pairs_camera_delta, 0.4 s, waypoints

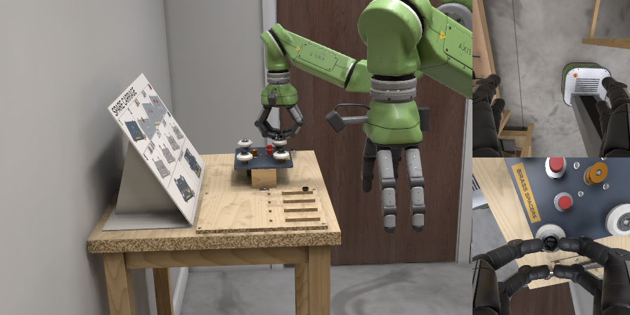R 118 -51 1602, 5 95 29, -96 -3 27, 15, tips 18 -16 130, 18 16 131, -18 9 128, -18 -10 128. L 219 63 858, 5 95 30, 1 -30 95, 126, tips 18 74 147, 18 -74 147, -18 -74 147, -18 74 147. Base. Camera 1336, -5 -95 -30

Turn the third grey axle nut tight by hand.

R: position x=-16 y=+2 z=-3 rotation rx=-2.9 ry=-52.7 rz=-16.4 grip=+2 thumb thumb_x=+0 thumb_y=-1 thumb_z=+1 index index_x=+0 index_y=+1 index_z=+0 middle middle_x=+0 middle_y=+7 middle_z=+2 ring ring_x=+0 ring_y=-5 ring_z=+2 | L: position x=+0 y=+0 z=+0 rotation rx=+0.0 ry=+0.0 rz=+0.1 | base forward=+0 left=+0 turn_left=+0.0
